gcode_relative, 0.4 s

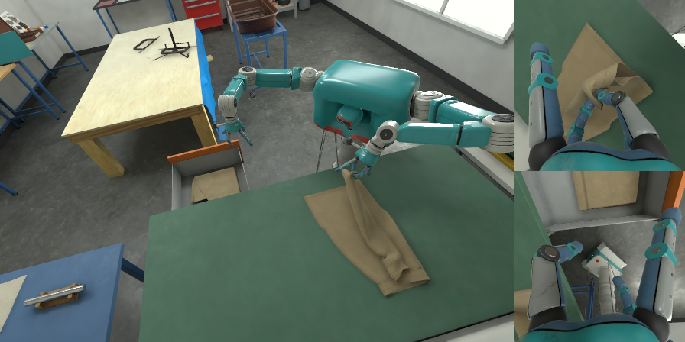R 496 -427 408, 0 1 -100, -100 3 0, 66, tips 0 -40 123, 92 0 112, 0 40 123, -96 0 109. L 403 131 395, 33 -29 -90, -67 -74 -1, 1, tips 0 0 122, 85 0 118, 0 -14 122, -83 0 119. Base. Camera 1091 261 1190, -46 -46 -76, -59 80 -12

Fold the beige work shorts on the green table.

T1 G91 G1 X3.6 Y0.3 Z0.1 A0.0 B0.0 C0.5 S66.3
T2 G91 G1 X-9.7 Y18.5 Z-0.2 A0.0 B0.0 C3.1 S0.0
M100 (base) 2.6 2.4 -2.8
